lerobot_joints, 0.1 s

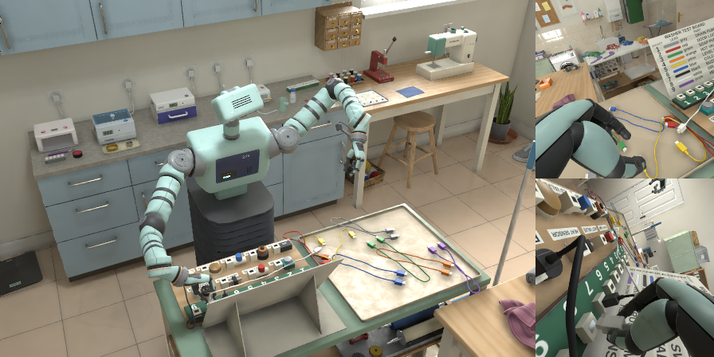R joints 69 50 -16 48 131 -104 -59, 663 -314 84, 35 19 -92, 1 98 21, 6, tips 13 27 104, 13 53 106, 6 38 53. L joints 59 130 -41 120 155 -49 31, 427 332 247, 0 -50 -87, -100 0 0, 15, tips 12 -20 104, 13 -59 105, 6 -36 62. Torso joints 184. Base. Camera 1841 -606 1320, -77 33 -55, 41 91 -2
{"right_j1.pos": 68.5, "right_j2.pos": 49.9, "right_j3.pos": -15.8, "right_j4.pos": 48.1, "right_j5.pos": 131.2, "right_j6.pos": -104.0, "right_j7.pos": -59.5, "right_grip.pos": 7, "right_thumb_x.pos": 12.7, "right_thumb_y.pos": 27.1, "right_thumb_z.pos": 104.2, "right_index_x.pos": 13.5, "right_index_y.pos": 52.8, "right_index_z.pos": 105.5, "right_middle_x.pos": 5.6, "right_middle_y.pos": 38.0, "right_middle_z.pos": 52.9, "left_j1.pos": 58.8, "left_j2.pos": 130.5, "left_j3.pos": -40.8, "left_j4.pos": 120.0, "left_j5.pos": 155.1, "left_j6.pos": -48.7, "left_j7.pos": 30.9, "left_grip.pos": 19, "left_thumb_x.pos": 12.5, "left_thumb_y.pos": -19.9, "left_thumb_z.pos": 104.4, "left_index_x.pos": 13.0, "left_index_y.pos": -58.9, "left_index_z.pos": 105.0, "left_middle_x.pos": 5.5, "left_middle_y.pos": -36.1, "left_middle_z.pos": 61.9, "t1.pos": 184.1, "forward.pos": 0.0, "left.pos": 0.0, "turn_left.pos": 0.0}

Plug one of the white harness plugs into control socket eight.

{"right_j1.pos": 68.1, "right_j2.pos": 49.9, "right_j3.pos": -15.5, "right_j4.pos": 48.2, "right_j5.pos": 131.5, "right_j6.pos": -103.5, "right_j7.pos": -59.3, "right_grip.pos": 0, "right_thumb_x.pos": 14.6, "right_thumb_y.pos": 36.6, "right_thumb_z.pos": 101.3, "right_index_x.pos": 14.6, "right_index_y.pos": 43.0, "right_index_z.pos": 102.4, "right_middle_x.pos": 5.5, "right_middle_y.pos": 37.5, "right_middle_z.pos": 53.5, "left_j1.pos": 58.8, "left_j2.pos": 130.5, "left_j3.pos": -40.7, "left_j4.pos": 120.1, "left_j5.pos": 155.0, "left_j6.pos": -48.7, "left_j7.pos": 30.9, "left_grip.pos": 19, "left_thumb_x.pos": 12.5, "left_thumb_y.pos": -19.8, "left_thumb_z.pos": 104.4, "left_index_x.pos": 12.9, "left_index_y.pos": -58.7, "left_index_z.pos": 105.0, "left_middle_x.pos": 5.5, "left_middle_y.pos": -36.6, "left_middle_z.pos": 61.2, "t1.pos": 184.1, "forward.pos": 0.0, "left.pos": -0.1, "turn_left.pos": 0.0}
